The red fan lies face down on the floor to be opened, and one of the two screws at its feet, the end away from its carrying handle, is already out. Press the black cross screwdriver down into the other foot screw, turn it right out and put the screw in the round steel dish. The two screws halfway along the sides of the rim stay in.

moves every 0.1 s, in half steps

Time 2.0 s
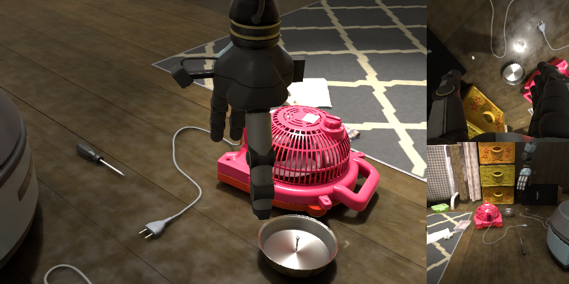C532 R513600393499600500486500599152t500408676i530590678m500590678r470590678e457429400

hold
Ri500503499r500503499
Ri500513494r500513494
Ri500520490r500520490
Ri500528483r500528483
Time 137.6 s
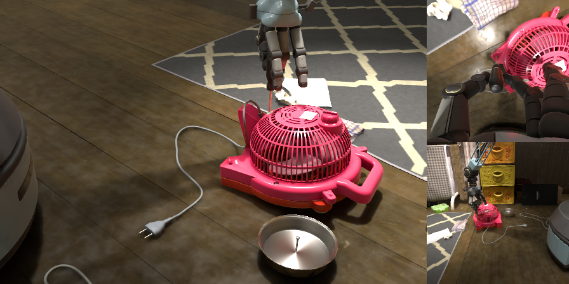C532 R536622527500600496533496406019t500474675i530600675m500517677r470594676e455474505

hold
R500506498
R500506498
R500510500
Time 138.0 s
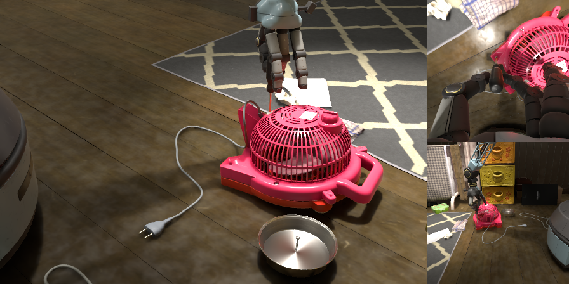C532 R536624526500600496533496406019t500474675i530600675m500517677r470594676e455475505

R502508500
R500506500
hold
R498506500
hold
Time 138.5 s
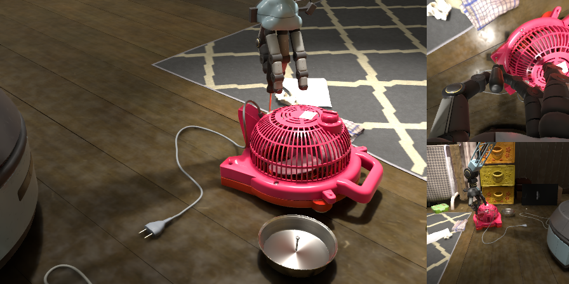C532 R536624527500600496533496406019t500475675i530600675m500517677r470594676e455476505

R499506498500494500500
R500506500498458501500
R501506502495420503500
R503506505495400503500
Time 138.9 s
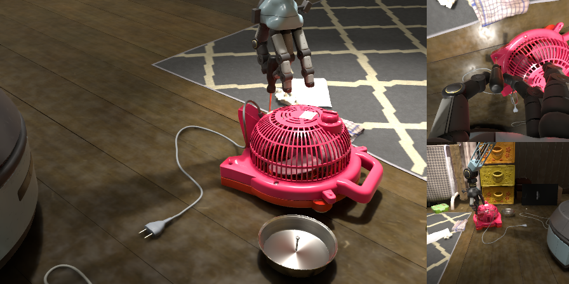C532 R537624527501600495558496419019t500475675i530600675m500517677r470594676e456476504

R501506502495396503500
R501506502493394502500
R499506506493394502500
R499506506495396503500
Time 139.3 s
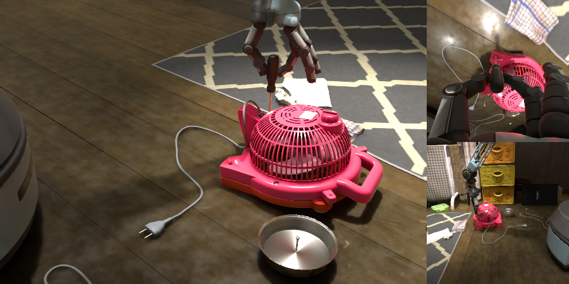C532 R537624528503600492598495481019t500475675i530600675m500517677r470595676e458475500

R497506503495396505500
R497506503493394504500
R495506503493394502500
R493506502495394503500
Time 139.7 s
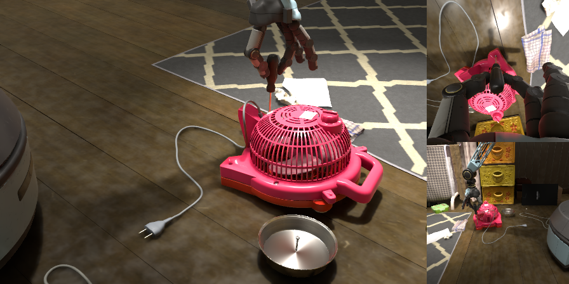C532 R537624529506599492585499553019t500475675i530600675m500517677r470594676e461473495

R493506502495396503500
R494506501495396503500
R494506501495394503500
R492506498493394504500
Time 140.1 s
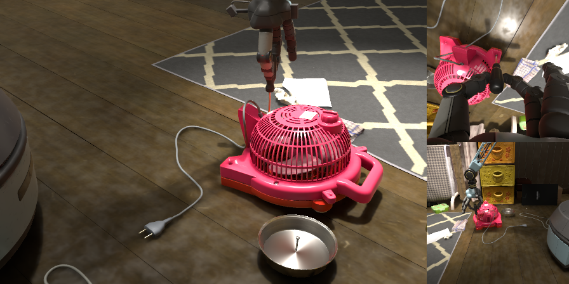C532 R536624530509599494535502594019t500475675i530600675m500517677r470594676e464470488

R492506498493398504500
R492506498495400503500
R493506494495402503500
R495506495495406503500
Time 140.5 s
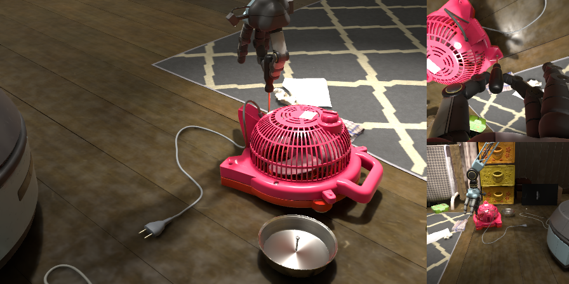C532 R535624530510599498455506589019t500474675i530600675m500517676r470594676e468470480

R497506497497434503500
R497506497498470501500
hold
hold
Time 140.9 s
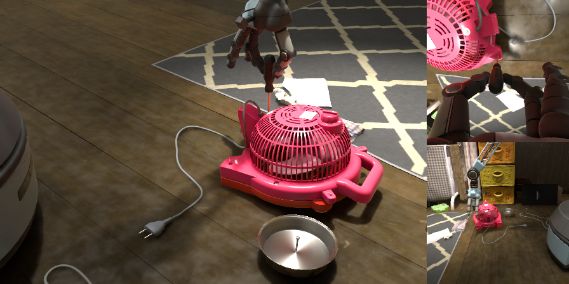C532 R534624529509600499431507572019t500474675i530600675m500517676r470594676e469471476

R500504500
R498502500500494500500
R497502497498468501500
R497502495498446501500
